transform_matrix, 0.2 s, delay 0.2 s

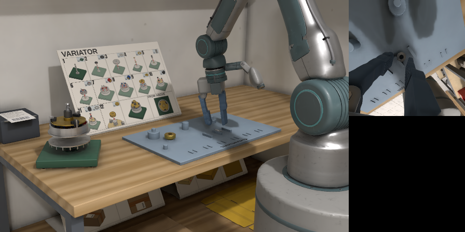R 455 -131 51, -14 -10 -99, -80 -58 17, 33. Base. Camera -422 889 460, 71 -65 -28, -68 -74 1
matrix: 0.585 -0.799 -0.140 0.455 -0.811 -0.577 -0.098 -0.131 -0.003 0.171 -0.985 0.051; gripper: 0.033
base: 0.000 0.000 0.000

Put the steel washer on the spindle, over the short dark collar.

matrix: 0.207 -0.964 -0.169 0.453 -0.978 -0.205 -0.033 -0.135 -0.003 0.172 -0.985 0.051
